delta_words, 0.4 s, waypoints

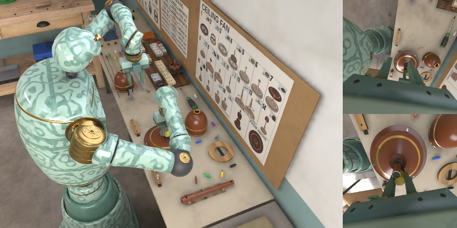R -24 968 887, -1 100 -1, 92 1 39, 23. L -156 781 1009, -1 100 2, 94 1 34, 42. Base. Camera 1103, 0 70 72, 100 1 0

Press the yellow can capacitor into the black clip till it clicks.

R cw 1 open 13 L right 1 ccw 1 B500500500
